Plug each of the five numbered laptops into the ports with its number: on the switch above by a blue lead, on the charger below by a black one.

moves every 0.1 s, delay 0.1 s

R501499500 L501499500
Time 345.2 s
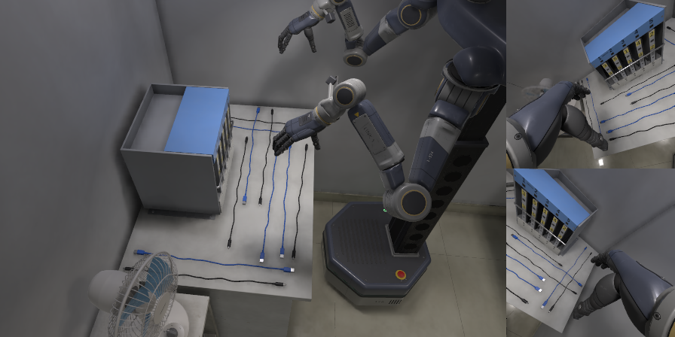C550 R537703559500600500400500502096t515488623i521606624m504606625r487607622l472604602e597718577 L528708443500600500600500498096t515512623i521394624m504394625r487393622l472396602e591700388

B504501498
B514503493
B527506486
B537509481
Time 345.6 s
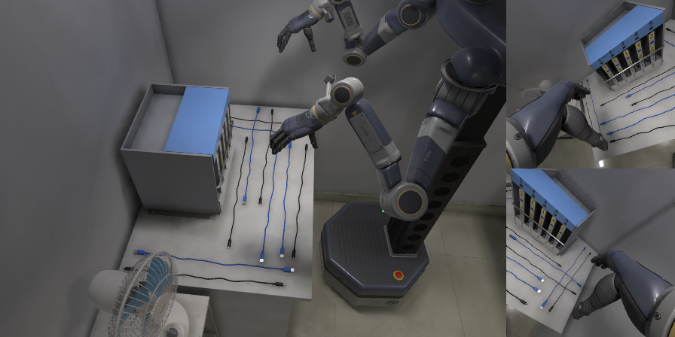C550 R534702560499600500400499505096t515488623i521606624m504606625r487607622l472604602e592718577 L522707445500600500600500496096t515512623i521394624m504394625r487393622l472396602e582700388

L494503499 B541510479
B539509480
R502500500 B532507484
B520505489
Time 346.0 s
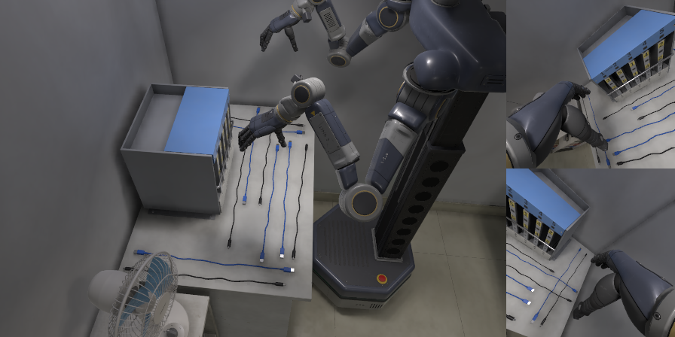C550 R519704562501600500400501510096t515488623i521606624m504606625r487607622l472604602e583718576 L501709448501600500599499490096t515512623i521394624m504394625r487393622l472396602e563700389

B507502496
hold
hold
hold
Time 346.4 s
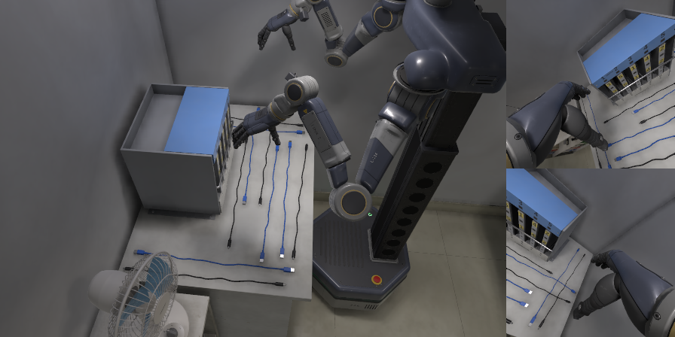C550 R519703564500600500401500511096t515488623i521606624m504606625r487607622l472604602e579718576 L500707450500600500599500489096t515512623i521394624m504394625r487393622l472396602e557700389

hold
hold
hold
hold
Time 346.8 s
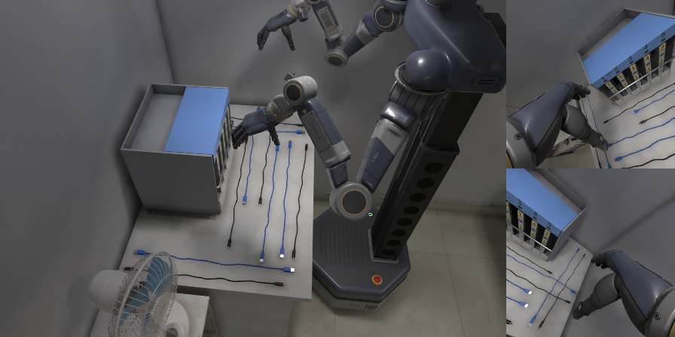C550 R517703564500600500401500511096t515488623i521606624m504606625r487607622l472604602e579718576 L498708450501600500599499489096t515512623i521394624m504394625r487393622l472396602e556700389

hold
hold
hold
Li499500500m500508500r500502501
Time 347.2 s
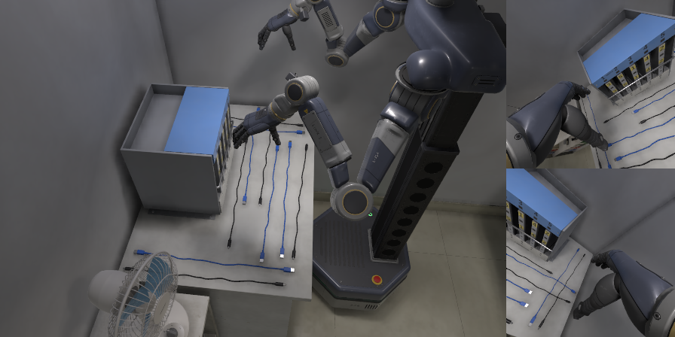C550 R518703564500600500401500511096t515488623i521606624m504606625r487607622l472604602e579718576 L499708450500600500599500489096t515512623i521394624m504394625r487393622l472396602e557700389

Li497500500m500530494r500525500l501510505
Li495500500m501553474r501555484l504540505
Li495500500m502551453r502559458l507562483
Lm502530457r502538446l506552457
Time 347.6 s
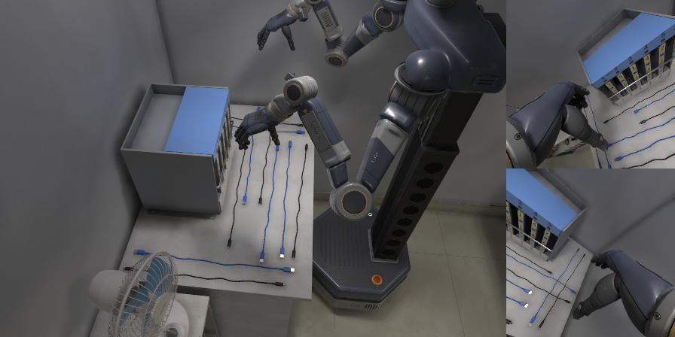C550 R518703564500600500401500511096t515488623i521606624m504606625r487607622l472604602e579718576 L499708450500600500599500489080t515512623i517395624m505438610r488436614l474423610e557700389

Lm501509475r502513462l503524456
Ll500502473
Lr500500496l500500493
Ll501500498
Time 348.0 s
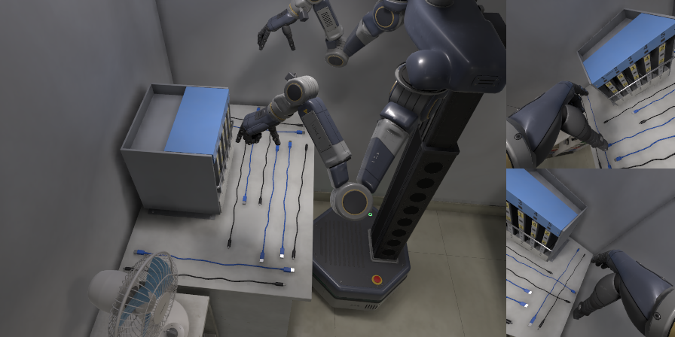C550 R518703564500600500401500511096t515488623i521606624m504606625r487607622l472604602e579718576 L499708450500600500599500489072t515512623i515395624m506456575r490460567l478461562e557700389

Ll501500498
Ll501500498
Ll500500499
hold
Ll500499500e500513512
L501499500e500526525
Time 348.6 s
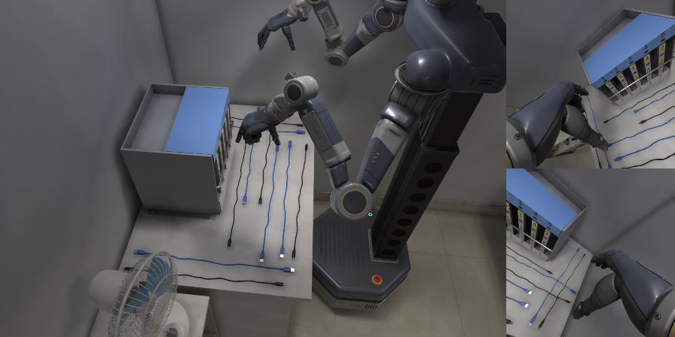C550 R518703564500600500401500511096t515488623i521606624m504606625r487607622l472604602e579718576 L499708450500600500599500489072t515512623i515395624m506456575r490460566l479462560e557700389

Le500528531
Le501525532
Le501522532
Le501519531
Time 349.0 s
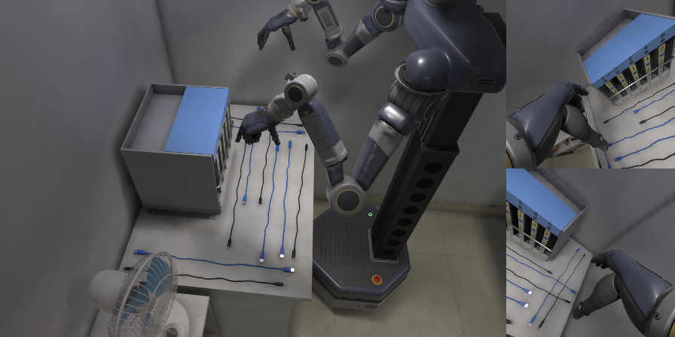C550 R518703564500600500401500511096t515488623i521606624m504606625r487607622l472604602e579718576 L499708450500600500599500489072t515512623i515395624m506456575r490460566l479461560e557711401

Le501517531
Le501514531
Le501512530
Le502509529
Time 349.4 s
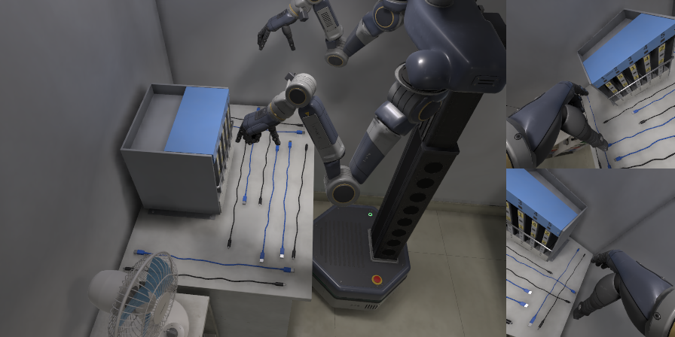C550 R518703564500600500401500511096t515488623i521606624m504606625r487607622l472604602e579718576 L499708450500600500599500489072t515512623i515395624m506456575r490460566l479461560e558719415

Le502508528
Le501505522
hold
hold
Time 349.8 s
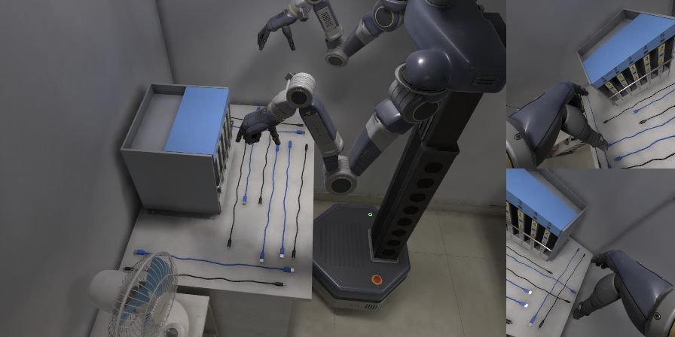C550 R518703564500600500401500511096t515488623i521606624m504606625r487607622l472604602e579718576 L499708450500600500599500489072t515512623i515395624m506456575r490460566l479461560e559722427

hold
hold
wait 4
Ri499500500m500490500r500497501
Ri497500500m500466493r500476499l501488505
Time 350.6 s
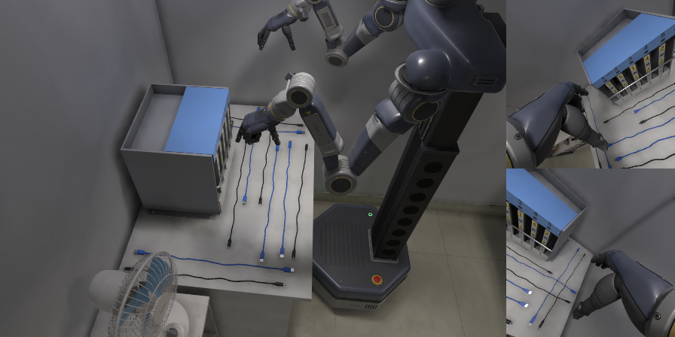C550 R518703564500600500401500511096t515488623i521606624m504606625r487607622l472604602e579718576 L499708450500600500599500489072t515512623i515395624m506456575r490460566l479461560e559722427

Ri495500500m501445471r501442481l505457504
Ri495500500m502451457r502440455l507437480
Rm501473462r502462451l505450456
Rm501492480r501489468l503478458
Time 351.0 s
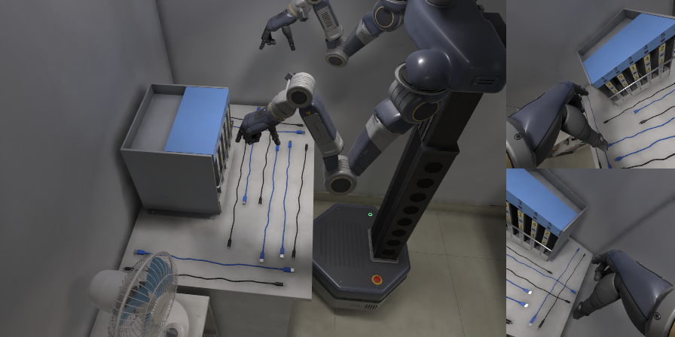C550 R518703564500600500401500511075t515488623i517605624m505551599r488550603l476560605e579718576 L499708450500600500599500489072t515512623i515395624m506456575r490460566l479461560e559722427

Rm501498493
Rm501500495r501500497l500502493
Rm500500496r501500498l500501496
Rr501500498
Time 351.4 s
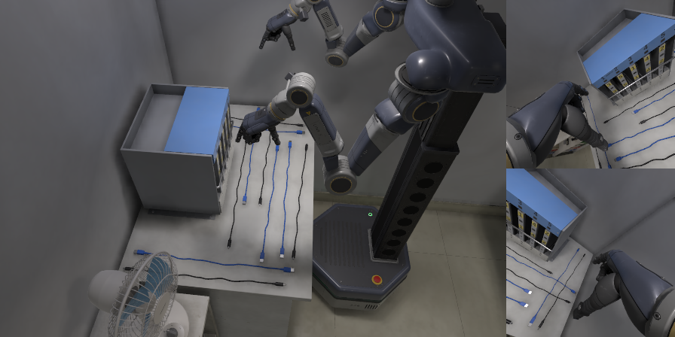C550 R518703564500600500401500511072t515488623i515605624m506543577r490539571l479538563e579718576 L499708450500600500599500489072t515512623i515395624m506456575r490460566l479461560e559722427

Rr500501496
hold
hold
hold
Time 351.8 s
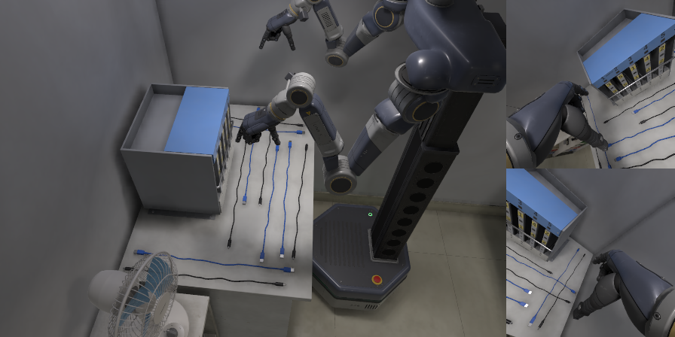C550 R518703564500600500401500511072t515488623i515605624m506543575r490540566l479539560e579718576 L499708450500600500599500489072t515512623i515395624m506456575r490460566l479461560e559722427

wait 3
R501509499501496500500t500505502i500489502 L501506496499504501500t500495502i500511502
R501520499501491501500t500512502i500483502 L500514492497508501500t500488502i500517502
R501529499503488501500t500511501i500484501 L500520488495511502500t500489501i500516501
R500533499505485501500t500512500i500489500 L500524486494514503500t500488500i500511500
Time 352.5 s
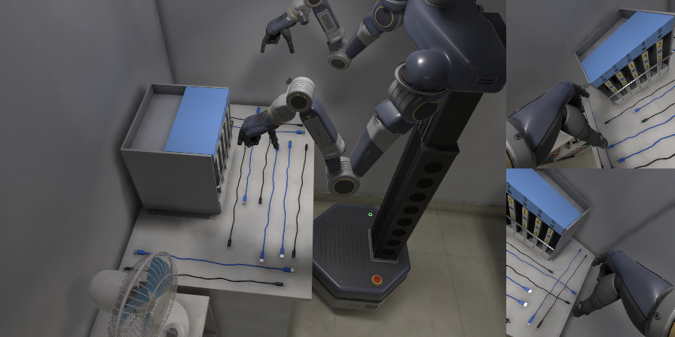C550 R518708564500600501400500504061t515493624i515595626m506543575r490540566l479539560e583721574 L498711448500600498599500483061t515507624i515405626m506456575r490460566l479461560e562724426

R499533499506484502500t500509500i500489500 L499526485493515503500t500491500i500511500
R498532498507485503500t500511500i500488500 L498526486492515504500t500489500i500512500
R497530496508486503500t500511500i500489500 L499525487492515505500t500489500i500511500
R497529494509486503500t500510500i500488500 L499524487492514505500t500490500i500512500
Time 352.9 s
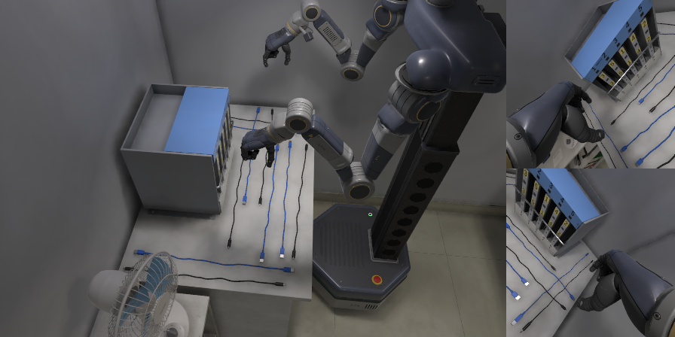C550 R517722564496599510402498481040t515507625i515579626m506543575r490540566l479539560e595728566 L497722442493599488592502461040t515493625i515421626m506456575r490460566l479461560e573729426

R496527492510486504500t500510500i500488500 L498523488492514506500t500490500i500512500
R495525491511487505500t500509500i500494500 L498523488492514507500t500491500i500506500
R494523490511488506500t500510500i500495500 L497522488492513507500t500490500i500505500
R493521489510488507500t500508500 L497521489492513508500t500492500i500502500
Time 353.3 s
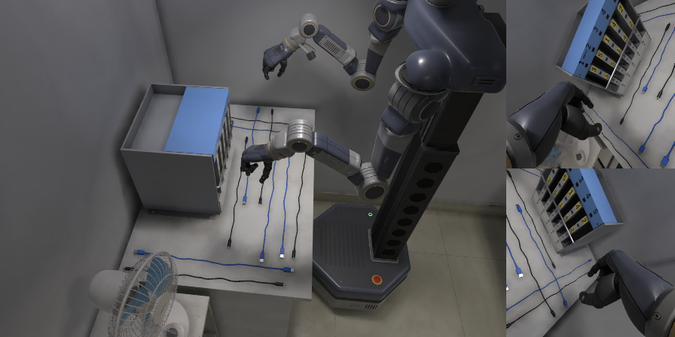C550 R514736560486596525409497458019t515521625i515566626m506543575r490540566l479539560e606733553 L495734435479595478580503440020t515479625i515434626m506456574r490460566l479461560e586732429

R492520489510488507500t500504499i500492498m500500499r500500499l500500499 L496521490492513508500t500496499i501508498m500500499r500500499l500500499
R491518490510488508500t500503500i500499500r499500500 L496520490492513508500t500497500i500501500m501500500r501500500
R491514491509490508500t500504499i500497499r499500500 L496517491493512509500t500496499i500503499m500500499r501500500
R492511492507491507500t500510498i501493498m500500498r500500498l501501498 L496515493495510508500t501490498i501507498m500500498r500499498l500500498
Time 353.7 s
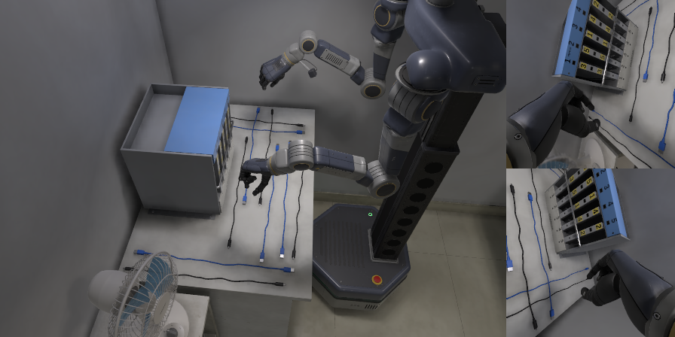C550 R509744557472590534417496444011t515526624i515561625m506543574r490540566l478539559e610733546 L493742431465590473568504426011t515474624i516439625m506456574r490460566l479461559e592733432

R493508494505493505500t500502500i500500499m500500501r501500500l501500500 L497511494496507506500t500498500i500501500m499500500r499500500l501500500
R495505497504496503500i500504501m500500501 L498507496497504504500i499496501m500500501l500500501
R498502498502498502500i499506502 L499503499499502502500t499503501
L501500500
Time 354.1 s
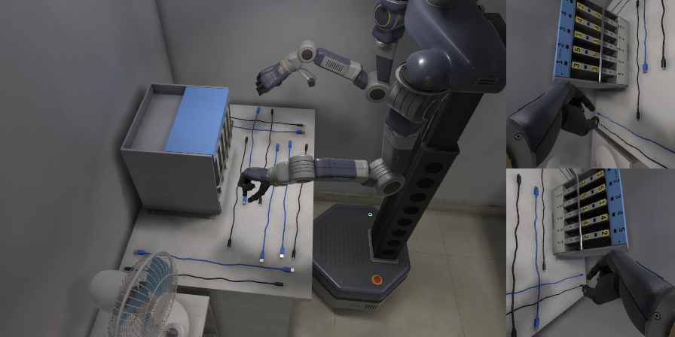C550 R505748554461584539424495435007t515530624i516562625m506543574r490540566l479539559e613733541 L490748428453584472558505419007t515470624i516438625m506456574r490460566l479461559e596734434

hold
hold
hold
R501500501
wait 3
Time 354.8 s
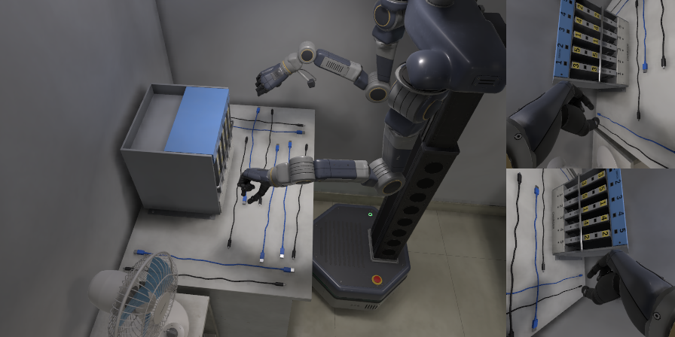C550 R505748554461584538425495435008t515530624i515563626m506543574r491540566l479539559e613733541 L490748428453584472558505419008t515470624i515437625m506456574r490460566l478461560e596734434

hold
hold
R502499500
hold
hold
L502499501
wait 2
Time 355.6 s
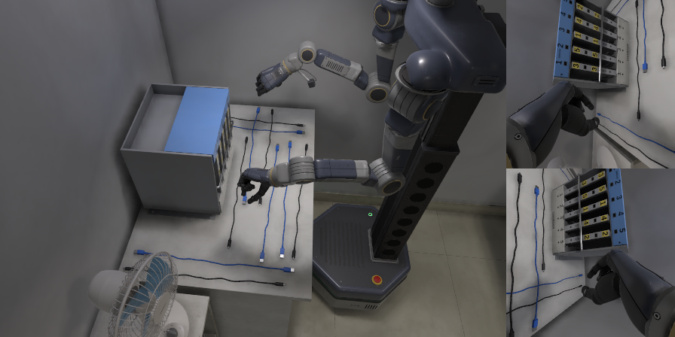C550 R506748554461584538425495435008t515530624i515563626m506543574r491540566l479539559e613733541 L491748428453584472558505419008t515470624i515437625m506456574r490460566l478461560e596734434

R501499502 L501499502 B500502500
R502499505 L501499505 B500505500
R502499507 L502500507 B500508499
R502499508 L502500508 B500510499
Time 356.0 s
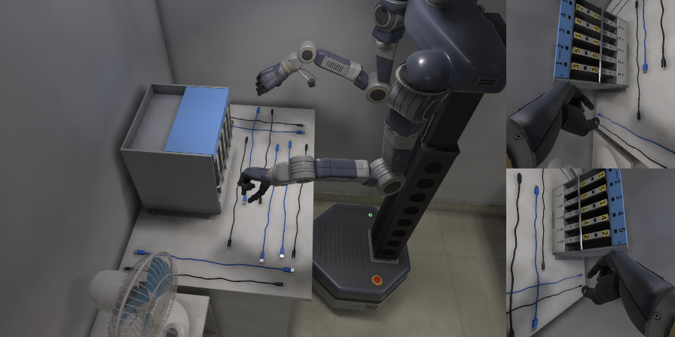C550 R506748555461584538424495435008t515530624i515563626m506543574r491540566l479539559e613733539 L491747429453584472558505418008t515470624i515437625m506456574r490460566l478461560e596734433

R502500510500499500500 L502500510 B500512499
R502500512 L503500511 B500514499
R502499512 L503499511 B500514499
R502499510 L503499511 B500512500
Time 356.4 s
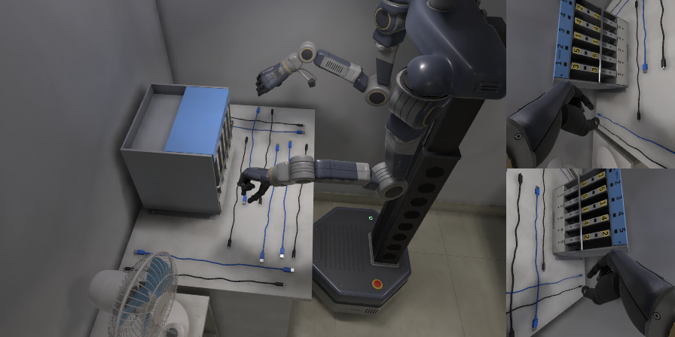C550 R506748554461584538425495434008t515530624i515563626m506543574r491540566l479539559e612734535 L491748428453584472557505418008t515470624i515437625m506456574r490460566l478461560e597734428

R502499509 L502500510 B500509500
R502500508 L502499508 B500507500
R501500506 B500504499
L501499502
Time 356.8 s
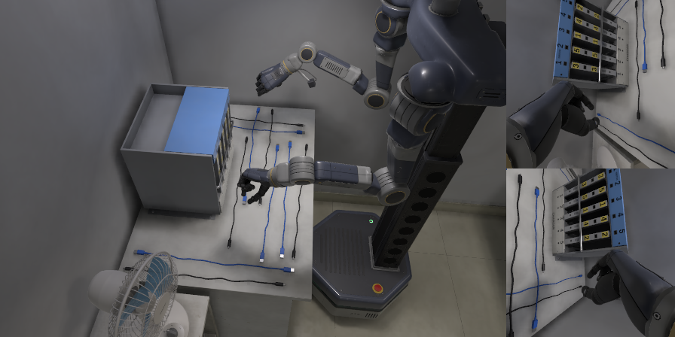C550 R506747554461584538425495434008t515530624i515563626m506543574r491540566l479539559e611734532 L491748428453584473557505418008t515470624i515437625m506456574r490460566l478461560e598734425

hold
hold
hold
hold
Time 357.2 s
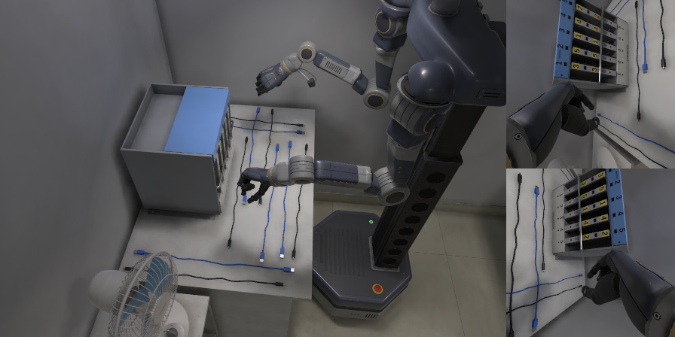C550 R506748554461584538425495434008t515530624i515563626m506543574r491540566l479539559e611734532 L490748429453584472557505418008t515470624i515437625m506456574r490460566l478461560e597734425

R499505509500504500500 L492503508500496500500
R497512519500509499500 L483507518500491499500
R495518529500513499500 L479513527500486498500
R495523536500516499500 L479518533500482499500
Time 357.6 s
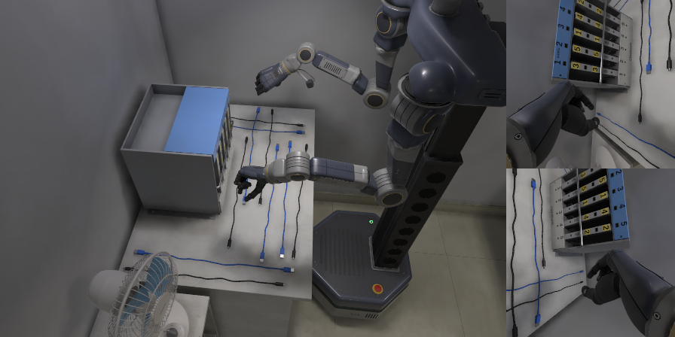C550 R505750558464584541420495440008t515530624i515563626m506543574r491540566l479539559e610734533 L487749432456584469563505422008t515470624i515437625m506456574r490460566l478461560e595734424

R498526538500518500500 L485522535500481500500
R501526536500518500500 L495525535500481500500
R506526534501517500500 L506528534499481500500
R509527532502517500500 L514530531499481501500
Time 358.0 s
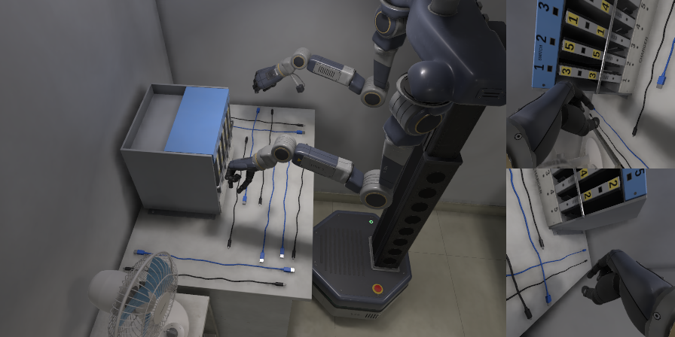C550 R504762575477585548407496462008t515530624i515563626m506543574r491540566l479539559e609733535 L480759447468585458582503443008t515470624i515437625m506456574r490460566l478461560e587733422

R514528530502517500500 L522531529498481501500
R517527527502516499500 L528531526498482501500
R519524522502514499500 L530528521498483501500
R519520517503512500500 L529523516499485500500
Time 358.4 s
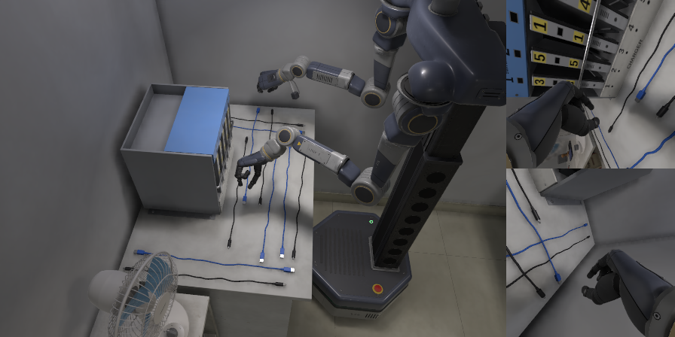C550 R510774589491584554401498487008t515530624i515563626m506543574r491540566l479539559e610734534 L490773460480583448595502468009t515470624i515437625m506456574r490460566l478461560e582732424

R516515512502509500500 L523516510499489500500
R512510507501506500500 L516511505500493500500
R507504503501503500500 L509506502500496500500
hold
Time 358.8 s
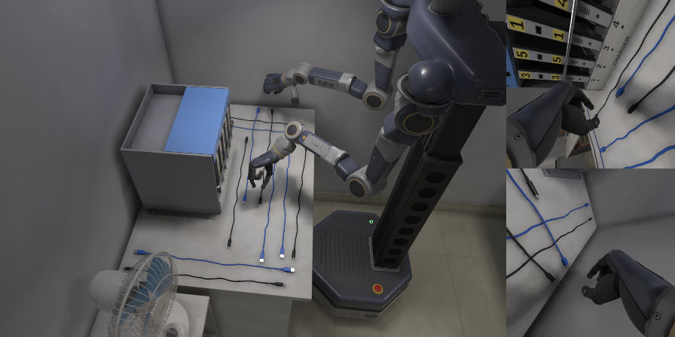C550 R517782595499582557400498502008t515530624i515563626m506543574r491540566l479539559e611734530 L500781465489582444599502485009t515470624i515437625m506456574r490460566l478461560e580732427

hold
hold
hold
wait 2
R501513497507501499500 L501514503499500500500
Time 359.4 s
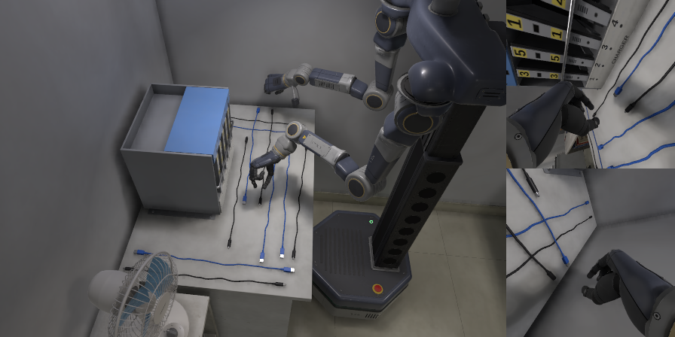C550 R517782595500582557400498502008t515530624i515563626m506543574r491540566l479539559e611734530 L501782465490582443599502486009t515470624i515437625m506456574r490460566l478461560e580732427

R501527493513502499500 L502528506497499500500
R500530490513501499500 L502529506496499500500
R499526491512500500500 L502527506497500500500
R500526493513501500500 L502527506497500500500
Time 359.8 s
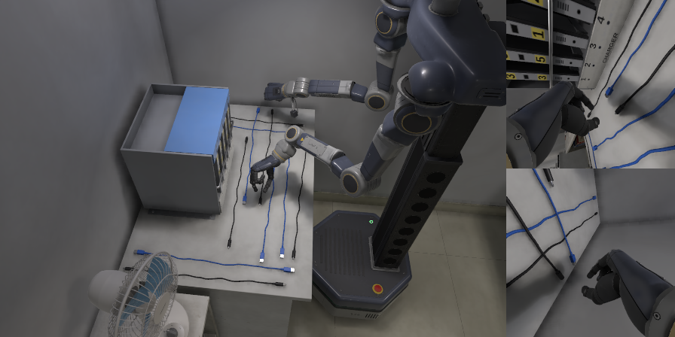C550 R517791594502573568400499504008t515530624i515563626m506543574r491540566l479539559e612733530 L501791467491579440599502487008t515470624i515437625m506456574r490460566l478461560e575731430

R500528492513501500500 L502526505497500501500
R500525494510501501500 L501523503
R500520497505500501500 L501518501500500500500
R500515499502500500500 L501514500
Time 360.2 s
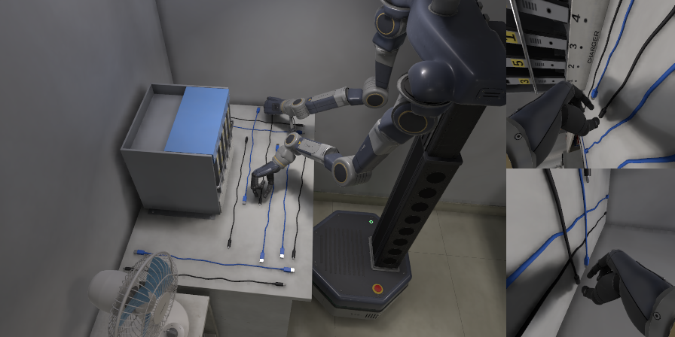C550 R517803591503560580400499505008t515530624i515563626m506543574r491540566l479539559e609733534 L501803469490577437599502487008t515470624i515437625m506456574r490460566l478461560e570728437

R501511499 L501511500
R501507500 L501507499
hold
Ri500501500
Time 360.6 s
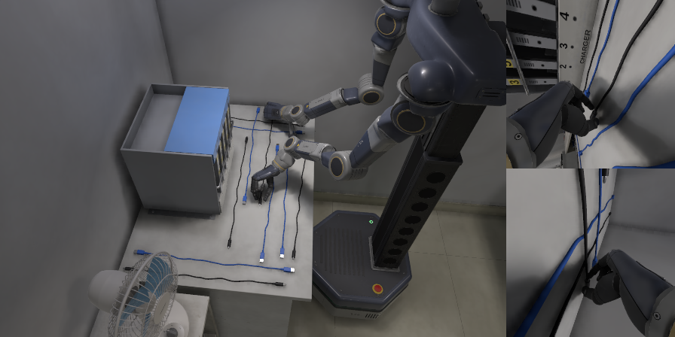C550 R517808591503558581400499504008t514530624i515563626m506543574r491540566l479539559e606733538 L501807469490577437599502487009t514470624i515437625m506456574r490460566l478461560e568727440

Lt502500500
Rt501505500i501495500 Lt502495500i501505500
hold
Rt501505500i501494500 Li501505500
